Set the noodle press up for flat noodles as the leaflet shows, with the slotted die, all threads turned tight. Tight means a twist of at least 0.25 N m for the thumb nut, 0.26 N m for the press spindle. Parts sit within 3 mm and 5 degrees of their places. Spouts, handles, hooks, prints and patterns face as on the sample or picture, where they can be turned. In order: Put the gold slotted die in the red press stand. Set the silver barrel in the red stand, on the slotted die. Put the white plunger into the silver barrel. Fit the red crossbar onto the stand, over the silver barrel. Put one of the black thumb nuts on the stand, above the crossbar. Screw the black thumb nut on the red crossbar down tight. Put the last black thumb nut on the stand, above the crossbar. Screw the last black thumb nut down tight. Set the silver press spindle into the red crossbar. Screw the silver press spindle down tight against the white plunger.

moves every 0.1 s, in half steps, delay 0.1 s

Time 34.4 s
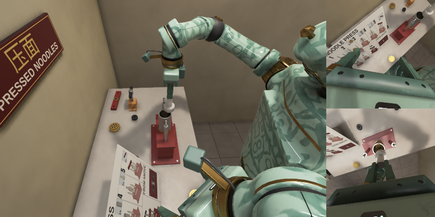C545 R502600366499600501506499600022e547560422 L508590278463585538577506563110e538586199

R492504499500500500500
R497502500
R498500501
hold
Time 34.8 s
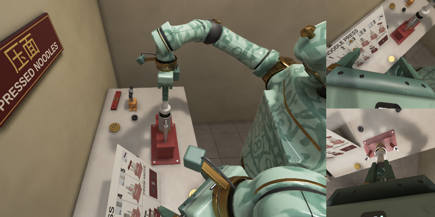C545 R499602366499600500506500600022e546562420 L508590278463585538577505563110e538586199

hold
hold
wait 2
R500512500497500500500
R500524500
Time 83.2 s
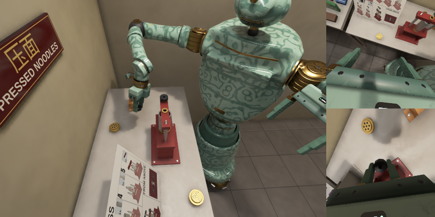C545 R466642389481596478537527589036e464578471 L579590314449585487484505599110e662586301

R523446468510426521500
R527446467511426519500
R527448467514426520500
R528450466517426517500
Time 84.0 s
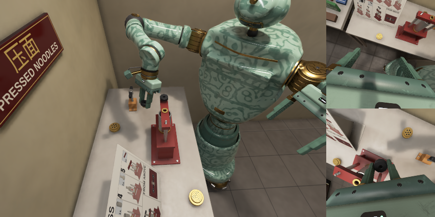C545 R478620373482596478430503572036e464567455 L578590314449585487484506599110e662586301

R533460462521424506500
R535464460521426503500
R537466461521426500500
R539468459521424498500
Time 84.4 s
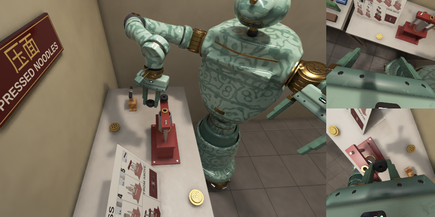C545 R485612365488598486403492522036e466562442 L578590314449585487484506599110e662586301

R540472458519424495500
R547474450515430493500
R549478446512438493500
R539494456509460495500
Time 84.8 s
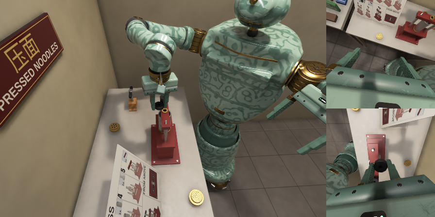C545 R495606354498600496406497467036e470561426 L578590314449585487484506599110e662586301

R525510474503482497500
R511512488500494500500
R503506497500498500500
R502502499
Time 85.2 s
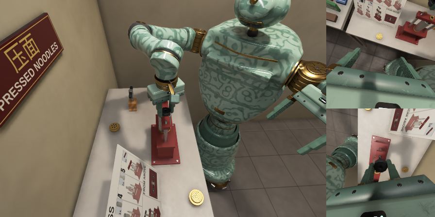C545 R499607349499600499411499454036e474563416 L578590314449585487484506599110e662586301

hold
R501500502
R501500502
hold
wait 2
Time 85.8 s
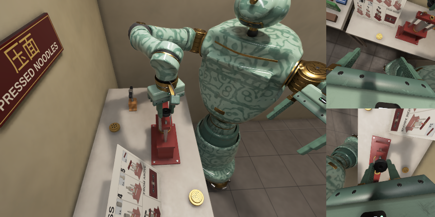C545 R500607349500600500411499454036e474563416 L579590314449585487484505599110e662586301

R503518503
R504534505e493518504
R503534503e494516502
R501526502e496514501
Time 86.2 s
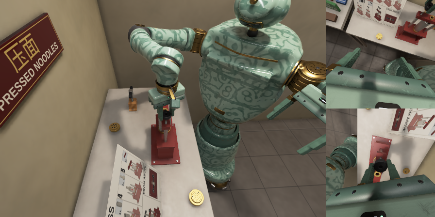C545 R500612349500600500411499454036e474565416 L579590314449585487484505599110e662586301

R500520503
R501516502
R500514500
R500512500
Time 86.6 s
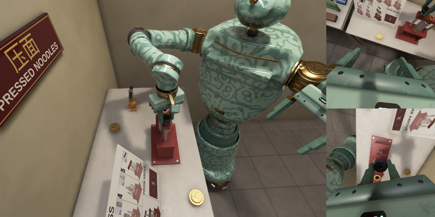C545 R500617349500600500411499454036e473568416 L578590314449585487484505599110e662586301

R501506502
hold
R501500502
hold
R501500502500508500492
R501500502500546500500
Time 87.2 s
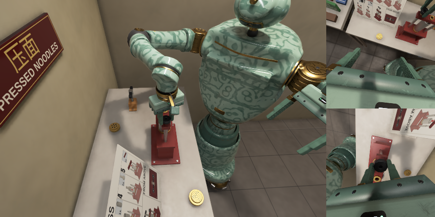C545 R500618349499600500411499454036e473569416 L578590314449585487484505599110e662586301

R501500502500586500500
R501500502500606500500
R501500502500610500500
R501500502500610500500e514454507
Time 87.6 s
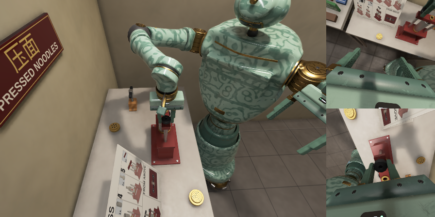C545 R500618349500600499400500507035e474564417 L579590314449585487484505599110e662586301

R501500502500602500510
R501500502500562500509
R498500501500522500500
R498498501
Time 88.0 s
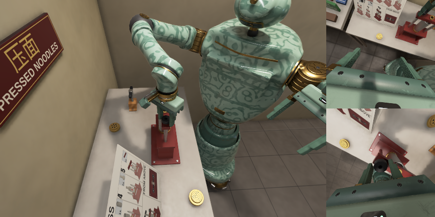C545 R500618349500600499427500568044e476556417 L579590314449585487484505599110e662586301

R501498502
R516496507500504500500
R532494510500510500500
R538494505500512500500
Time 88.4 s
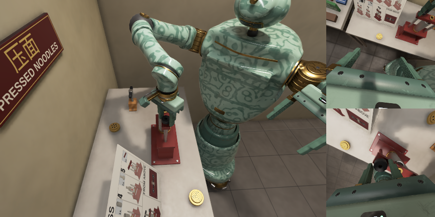C545 R501618350500600499429500570044e476556417 L578590314449585487484505599110e662586301

R537496495500512500500
R536498480500512500500
R527498467498512501500
R512498461498512501500
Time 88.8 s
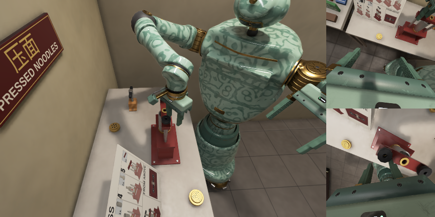C545 R509618349500600500436500577045e479553414 L579590314449585487484506599110e662586301

R496498461499512498500
R480498464499512498500
R466500469498512501500
R458500478500512503500
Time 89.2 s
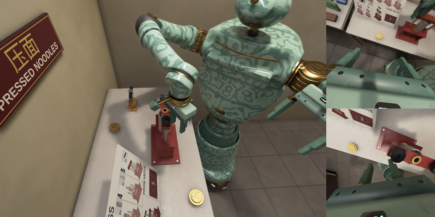C545 R510618341501600500444501583044e483554408 L579590314449585487484505599110e662586301

R459500485500512503500e503500497
R456500498500512503500
R456500513498514501500
R464500528501514502500
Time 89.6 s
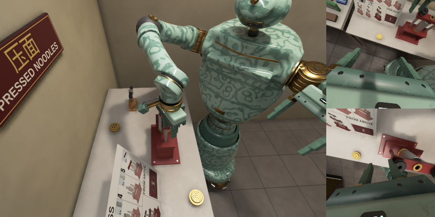C545 R502618337500600499452501588044e484555407 L579590314449585487484505599110e662586301

R477500538501512502500
R495500538500512500500
R510498536502514499500
R523498530502514499500
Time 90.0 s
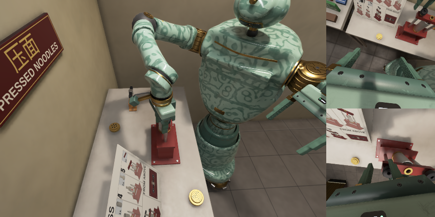C545 R496618343499600498461501592045e480554414 L578590314449585487484505599110e662586301

R534498521500514500500
R537498513500514500500
R538500505502512499500
R536500493502512499500
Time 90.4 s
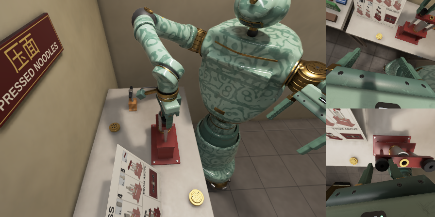C545 R501618348499600499471501596045e480551416 L578590314449585487484505599110e662586301

R531500481499514498500e522488479
R520500468499514498500
R506500461499512498500
R492500462500512500500
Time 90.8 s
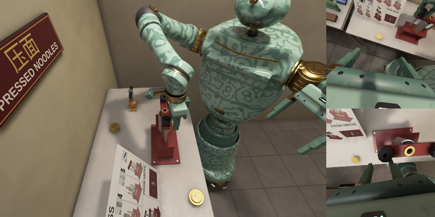C545 R508618345499600499481500598045e484549412 L579590314449585487484506599110e662586301

R480500467498512501500
R465500477498512501500
R454500489498512501500
R450500500500512503500
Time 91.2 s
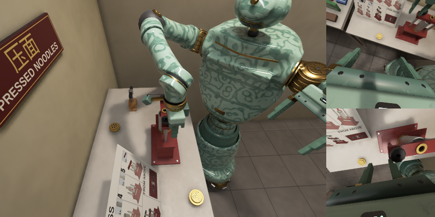C545 R505618337500600499491501600044e486551407 L579590314448585487484505599110e662586301

R455500509501512502500
R461500519501512502500
R467500533500512500500
R482500544500512500500e484484534
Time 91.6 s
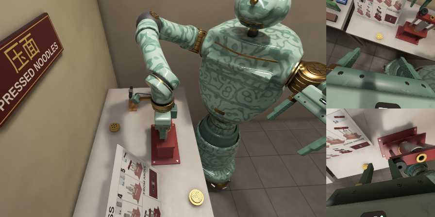C545 R496618337499600499501501600043e484552409 L579590313449585487484505599110e662586301

R499500545502512499500
R513500537503514500500
R524500529503514500500
R534500521500514500500
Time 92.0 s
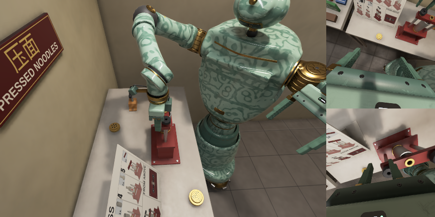C545 R493618346499600499510501599045e481548416 L578590314449585487484505599110e662586300

R534500513499512498500
R522500508502508499500
R510500505502506499500e499502498
Re494508500
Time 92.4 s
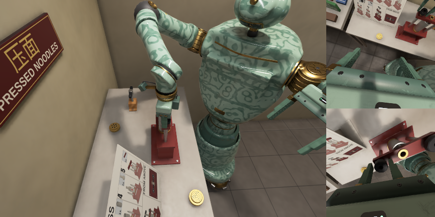C545 R500619349499600499519501598044e482546417 L579590314449585487484505599110e662586301

R501500502
hold
R500498500500500500484
hold
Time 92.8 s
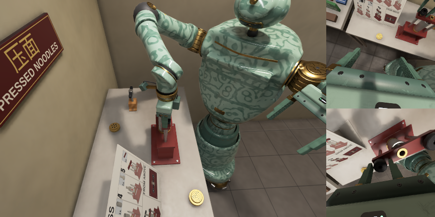C545 R500619349500600499520501598044e481547417 L579590314449585487484505599110e662586301

hold
R501500502
hold
R501500502500500500492
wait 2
R501500502500542500500e500500500
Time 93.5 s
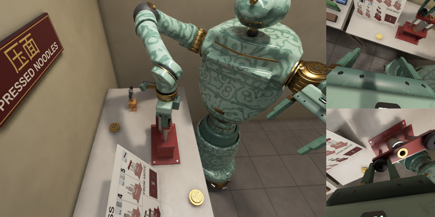C545 R500619349500600499520501598036e481547417 L578590314449585487484505599110e662586301

R501498502500586500500e503496500
R501498502500602500500e500498503
R500498500500602500500e502498499
R500498500500604500500e504494499
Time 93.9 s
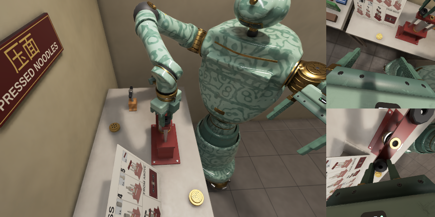C545 R500619349500600499572501569036e482546417 L578590314449585487484505599110e662586300

R500498500500604500500e500500500
R500498500500604500500e497504500
R500498500500604500500e500500500
R500498500500602500500e503496500
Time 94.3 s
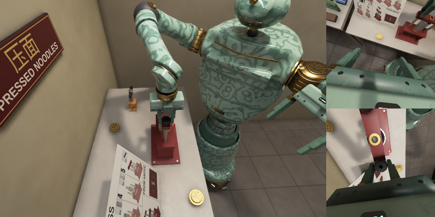C545 R500619349499600499600501498036e482546417 L578590314449585487484505599110e662586301

R500498500502602499500e503498497
R500498500502604499500e500502497
R500498500500604500500e498502501
R500498500500604500500e498502501
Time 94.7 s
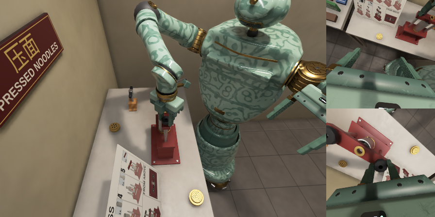C545 R500619349499600499570500428036e482546417 L579590314449585487484505599110e662586301

R500498500500598500500e500498503
R500498500500574500500e497502503
R500498500500550500500
R500498500500538500500
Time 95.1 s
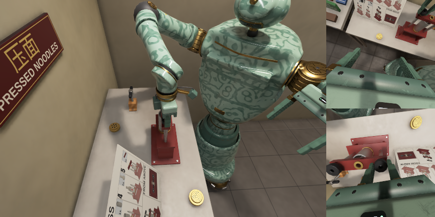C545 R500619349499600499514499401036e482546417 L579590314449585487484505599110e662586301

R500498500500534500500
R500498500500534500500
R500498500500534500500
R500498500500534500500
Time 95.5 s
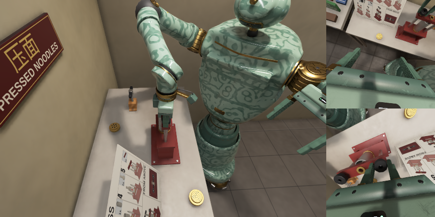C545 R500619349499600499487499401036e484544417 L579590314449585487484505599110e662586301

R500498500500534500500
R500498500500534500500
R500498500500534500500
R501498502500532500500
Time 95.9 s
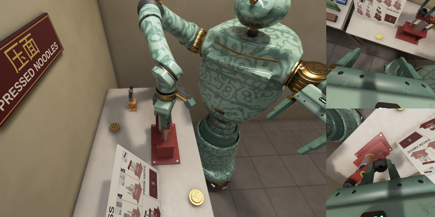C545 R500619349499600499462499407036e486541417 L579590314449585487484505599110e662586301

R501498502500530500500
R501498502500520500500
hold
hold
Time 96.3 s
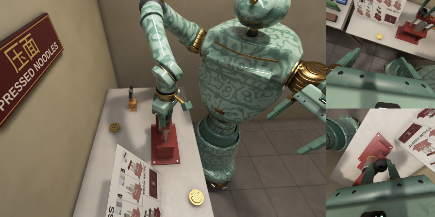C545 R500619349499600499446499416036e488539416 L579590314449585487484505599110e662586301

R500498500500500500510
R500498500500500500507
hold
hold
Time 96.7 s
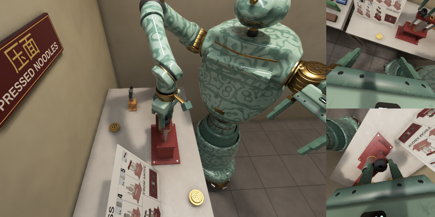C545 R500618349499600499446499416043e488539416 L579590314449585487484505599110e662586301

R500500503500492500500
R500500503500460500500
R501500502500424500500
R500500500500408500500
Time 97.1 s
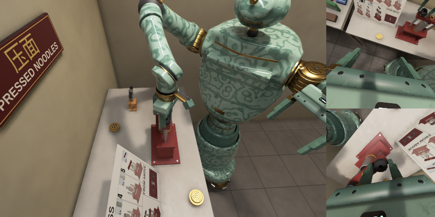C545 R500619349499600499465499406043e486540417 L579590314449585487484505599110e662586301

R500500500500406500500
R501500502500406500500
R500498503500404500500
R500498500500404500500
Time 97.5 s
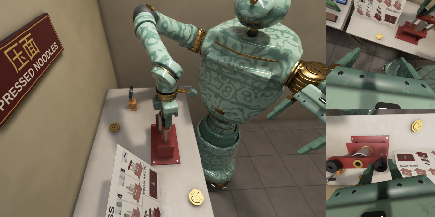C545 R500619349499600499535499406043e480548417 L579590314449585487484505599110e662586301

R500500500500406500500
R501500502500406500500
R501500502500406500500
R500500500498406501500
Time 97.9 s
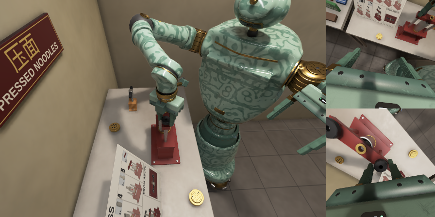C545 R500619349500600499588500452043e476556417 L579590314449585487484505599110e662586301

R500500500498404501500
R501500502500404500500
R501500502500412500486
R501498502500446500500
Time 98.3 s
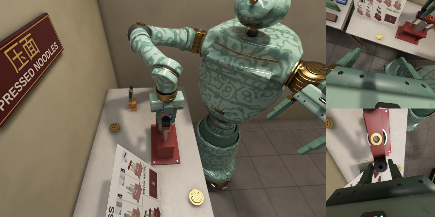C545 R500619349500600499598500521042e474564417 L579590314449585487484505599110e662586301

hold
hold
R501498502500506500491
R501498502500540500500
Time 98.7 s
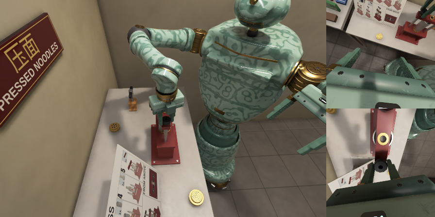C545 R500619349500600499593501536036e473566417 L579590314449585487484505599110e662586301

R501498502500576500500
R500498500500592500500
R500498500500594500500
R500498500500596500500
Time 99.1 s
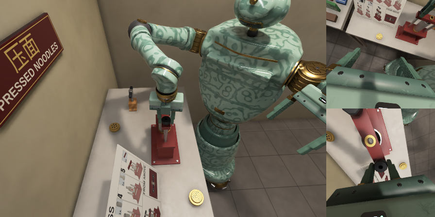C545 R500619349500600499598500482036e474561417 L579590314449585487484505599110e662586301

R501498502502596499500
R501498502502596499500
R500498500500594500500
R501498502500462500500
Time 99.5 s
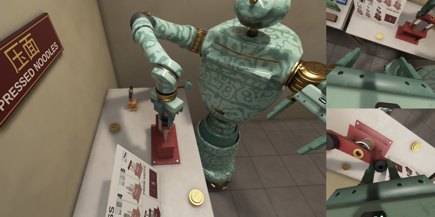C545 R500619349500600499563499422035e477554417 L578590314449585487484505599110e662586301

R501498502
hold
hold
hold
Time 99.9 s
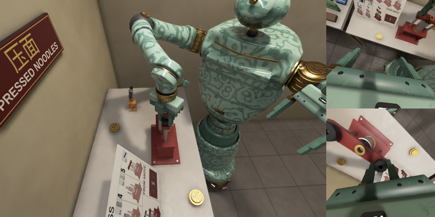C545 R500619349500600499580500440033e477555417 L579590314449585487484505599110e662586301

R501498502500518500500
R500498503498534501500
R500498503498526501500
hold
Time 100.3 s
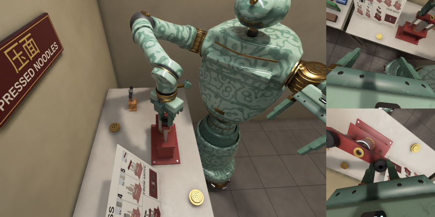C545 R500619349500600499571500429033e477554417 L579590314449585487484505599110e662586301

hold
R501498502500516500500
R500498503500526500500
R500498503500520500500
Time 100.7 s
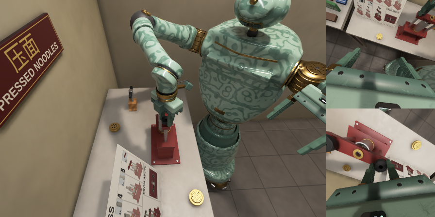C545 R500619349499600499565500424033e477553417 L579590314449585487484505599110e662586301

hold
hold
R500498503500504500512
hold
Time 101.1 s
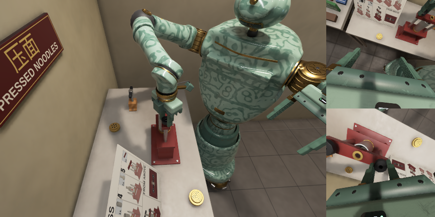C545 R500619349499600499561499421039e478553417 L579590314449585487484505599110e662586301

hold
hold
hold
R500476500
R497456505
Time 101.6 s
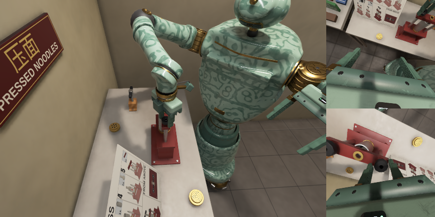C545 R500619349499600499560499420045e478552418 L579590314449585487484505599110e662586301

R482460531497496503500
R464478559494492508500
R450500574489484515500
R445516578486478517500
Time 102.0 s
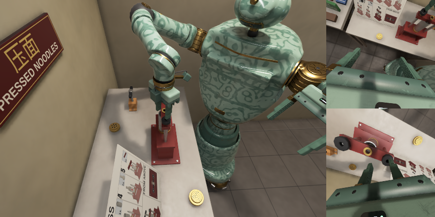C545 R496612355497600496562499422045e476549426 L579590314448585487484505599110e662586301

R446522579486476520500
R446524582487476522500
R443524585491474521500
R443526587496474517500
